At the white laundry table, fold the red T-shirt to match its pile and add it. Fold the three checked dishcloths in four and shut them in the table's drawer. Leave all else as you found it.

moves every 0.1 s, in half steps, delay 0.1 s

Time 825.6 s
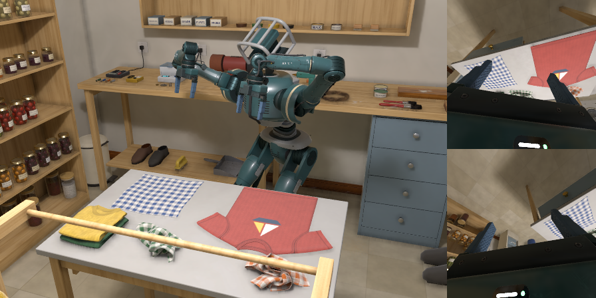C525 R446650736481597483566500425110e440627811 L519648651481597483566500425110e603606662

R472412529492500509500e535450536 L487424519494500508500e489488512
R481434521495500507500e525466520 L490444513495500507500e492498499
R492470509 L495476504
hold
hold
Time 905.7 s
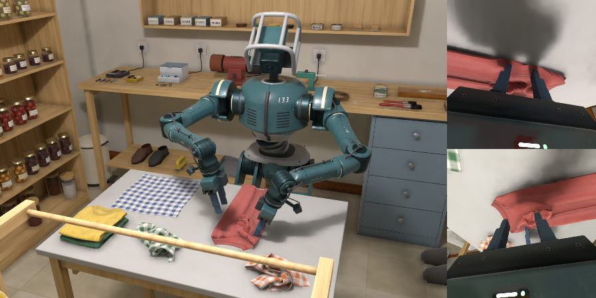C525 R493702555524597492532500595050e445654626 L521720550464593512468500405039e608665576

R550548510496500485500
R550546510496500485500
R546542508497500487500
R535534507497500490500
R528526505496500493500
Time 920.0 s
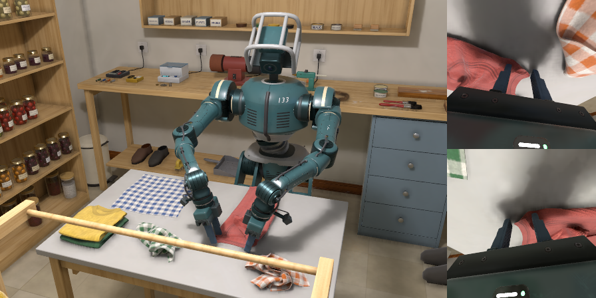C525 R486721542526596491532500595039e457661620 L512721530474596509467500406036e580661577

R502504509 L504510507500500500490
R501504507500500500490 L502510506499498498490
R501504507 L504510507
R502504506500500500490 L504510507500500500490
R504504507500500500490 L505510509500500500490e516500497
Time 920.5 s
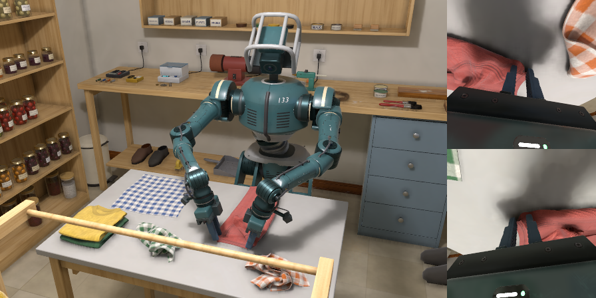C525 R487721544526596491532500595011e454662621 L513721532474596509468500405011e583662577

R502504509500500500494 L504510507500500500495e517496499
R502504509500500500495 L504510507e512500498
R502506509 L505510509
R501506507
L502510506
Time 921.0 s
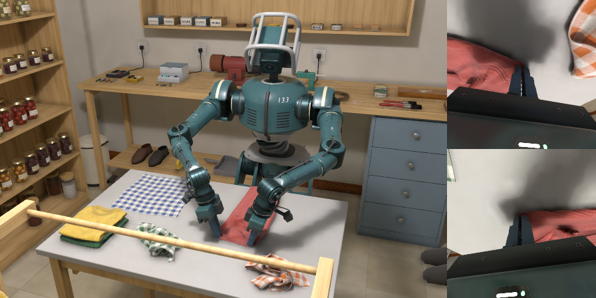C525 R488721546526596490532501595004e452662622 L513721534473596509468499405004e586661576

R498504501503500500490
R498502501 L503508503
R500490503 L504496505
R501476504 L504482507
R502464506 L504468507
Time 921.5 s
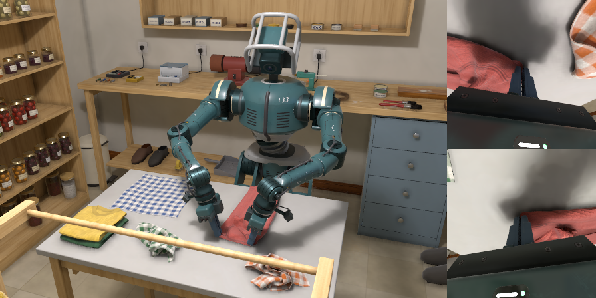C525 R488719546526596491532500595003e451661622 L514719534474596509467500405004e588661576

R502462506e488478505 L502462506
R502464506e488476505 L502462506
R502468506 L502466506
R500478503 L503478503
hold
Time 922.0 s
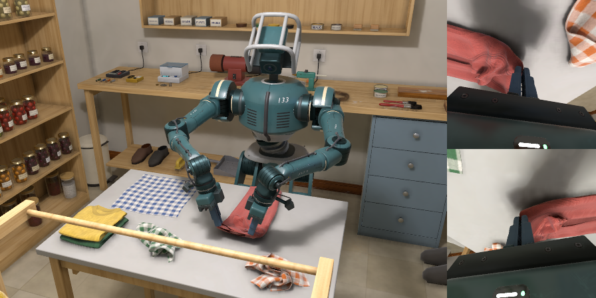C525 R488710548526596491532500595003e449656623 L515710536474596509467500405004e590657575

hold
hold
R504492505498500501500 L502490506
R505482509 L505480512498500501500
R506470516497502500500 L507468518496500501500
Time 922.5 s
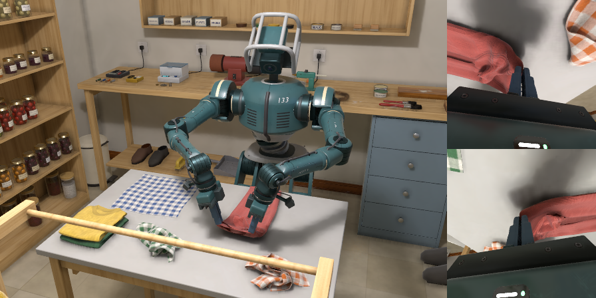C525 R489709548526596491533500595003e448656623 L515708537474596509467500405004e592656574

R510464521497502500500 L511462522
R509460526496500501500 L512456527496498501500
R512460529496500501500 L514456532
R514460532496502501500 L515460537496498501500
R515464537496502501500 L517462538494498502500e538478499
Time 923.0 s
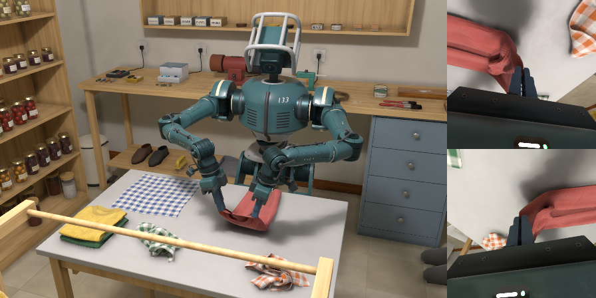C525 R492697556525596486534505594003e442652628 L519697546473596504469495405004e602652574

R517466538496502501500 L517466541494498502500
R517468538494502502500e477480519 L518468543496498501500
R517472538494500502500 L518474543496500501500
R517478538496500501500 L517478538494500502500
R513484531497502503500 L514484532
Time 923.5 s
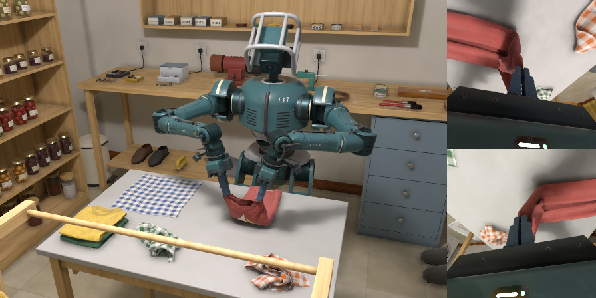C525 R496691566523595481535510593003e436648633 L523690555471596499470489405004e612648574

R509488523 L511488525498498501500
L504494515
R501498504499500498500
hold
hold
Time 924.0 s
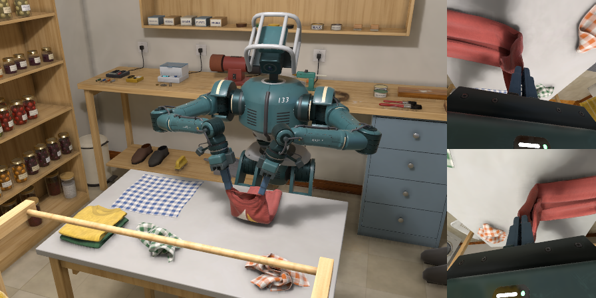C525 R497689569522595479536512593003e435647634 L524688559470595498471488405004e614648575

hold
B493500500
B479500500
B463500500
L502496506 B452500500
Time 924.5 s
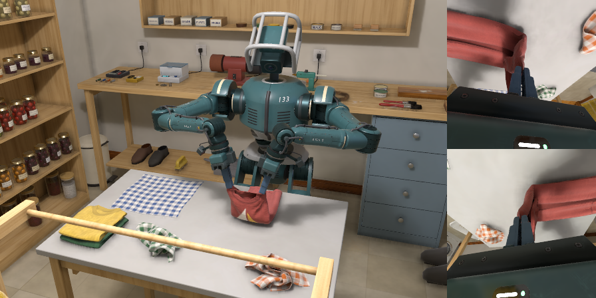C525 R501689579522595480536511593003e437647641 L528688569470595498471489405004e616648582

B451500500
B458500500
B472500500
B488500500
L499502496500500500500
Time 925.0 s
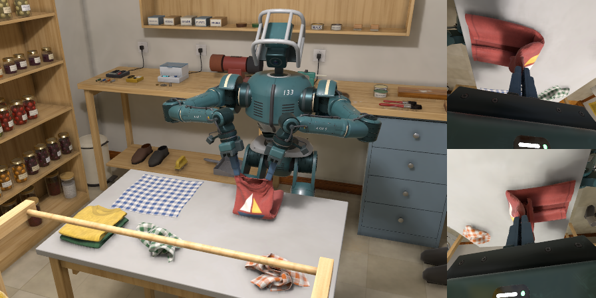C525 R506689594522595479536512593003e443647659 L533688585470595497471488405004e623648600

hold
hold
hold
hold
hold
R505504509498500501500 L505504509498500501500
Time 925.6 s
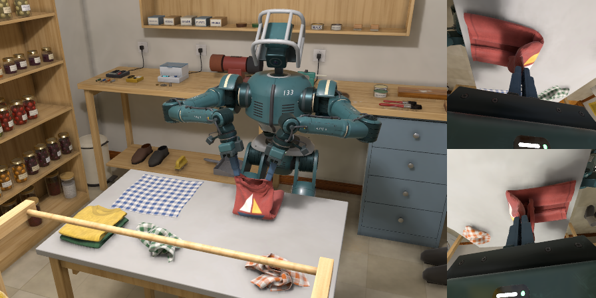C525 R506689593522595479536512593003e443647658 L533688583470595497471488405004e622648599

R510508518496502501500 L511508519494498502500
R515514527491502502500 L516514528491498502500
R519518531490502503500 L517518533491498502500
R520522536490502503500 L520524536490496503500
R520526538490504503500 L522528539488496505500
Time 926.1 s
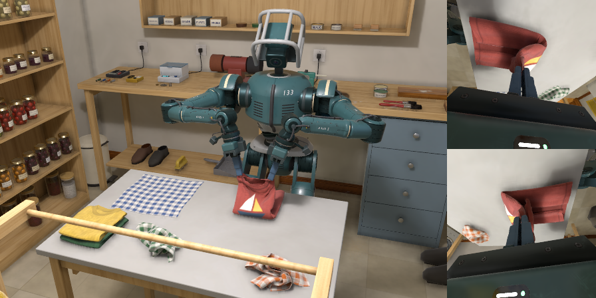C525 R509692599520594473537518591003e441649661 L536691590468594491473482405004e629650601

R518530540488504505500 L519532541488496505500
R517534538488504505500 L518534540490496503500
R515536537490504503500 L517536538490498503500
R516536534490502503500 L514538535488498502500
R514536532490502503500 L513540531488496502500
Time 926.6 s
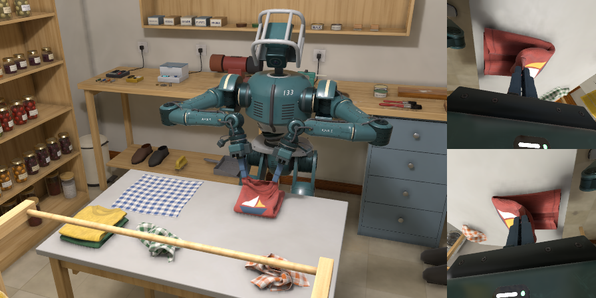C525 R514701610515592463539529587003e439654664 L542700600465592480477471407004e636655604

R511534528493502504500 L511538528491496502500
R508530522494502502500 L508532522494498502500
R506524516494502502500e504508499 L506524516496500501500
R502514509 L504512507
hold
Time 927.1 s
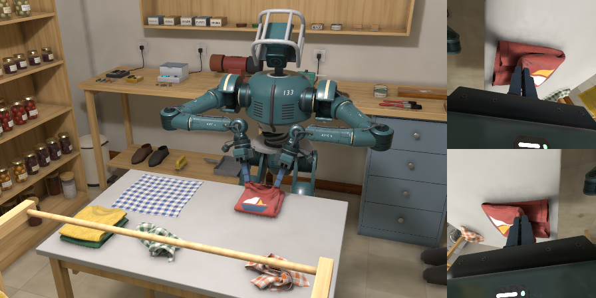C525 R516708616512589456540536584003e439657664 L544708606464589474479465409004e638659605

R500500500 L500500500500500500500
L500500500
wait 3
R503504503 L503504503498498501500
R505508506498502501500 L505508506
R506512510496502501500 L508512509496498501500
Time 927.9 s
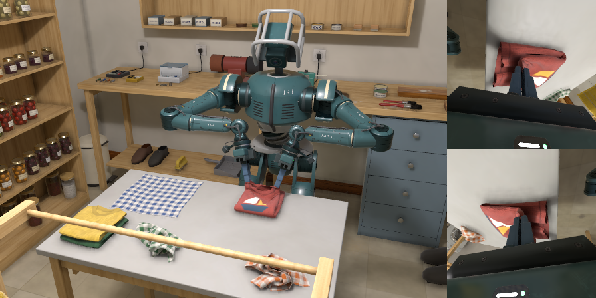C525 R517709616512589456540536584003e440658664 L544709607463589473480464409004e638660606

R508514512494502502500 L509514511494498502500
R509518513494502502500 L510518512494498502500
R510520512494502502500 L510520512493498501500
R509520511493502504500 L509522511493498501500e503510503
R508520509493502504500 L506518510494498502500
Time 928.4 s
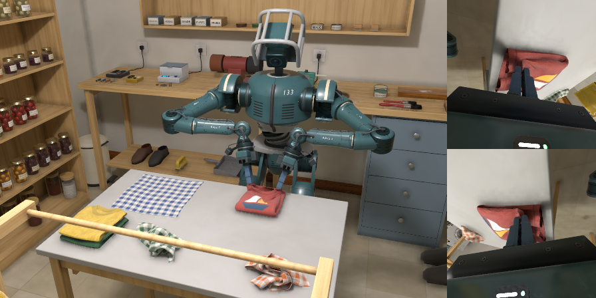C525 R519714619509587451541542581003e441662663 L547714610463587467482458411004e640663607

R505516506494502502500 L505514506494498502500
R504512505496502501511 L504512505496500501510
R503506503497500500500 L503508503
R501502502
hold
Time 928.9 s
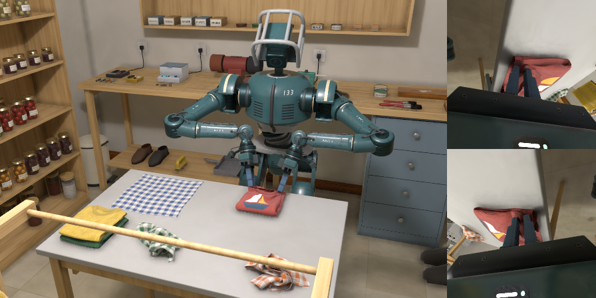C525 R520716620508585448541545579014e442665662 L548717611462585464483455412014e640665608

R500500500500500500508 L500498500500500500508
R500498503 L501498502
R501496504 L500496503
R501494504 L501496504
R502492506502500499508 L502494506500500500508
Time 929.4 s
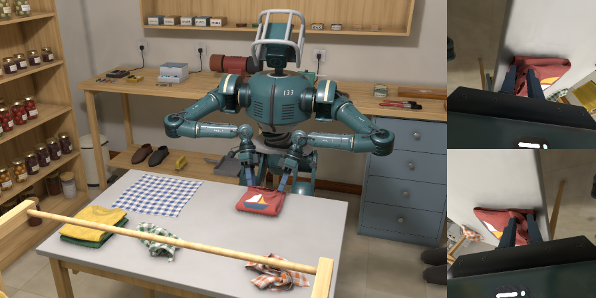C525 R520716621508585448541545579022e442665662 L548716611462585464483455412022e640665608

R501484510506498498500 L505484509504500499500
R500474513510496497500 L508472512510502497500
R500468516513496497500 L509468513512504495500
R499466514515496496514 L509466511515504496514
R497462505520494493500 L507462502520506493500
